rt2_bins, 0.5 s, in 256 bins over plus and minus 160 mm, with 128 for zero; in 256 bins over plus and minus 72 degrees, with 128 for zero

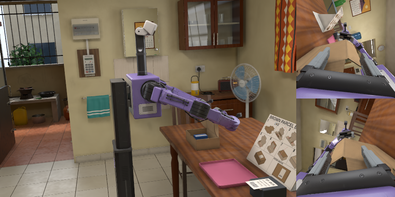R 531 -67 981, 4 100 1, 46 -1 -89, 88. L 536 158 981, -1 -100 1, -46 1 89, 88. Base. Camera -240 -1903 1476, 16 97 -18, 98 -17 -6

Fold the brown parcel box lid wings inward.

0 125 170 126 128 128 128 16 124 86 126 128 128 128 16 128 128 128
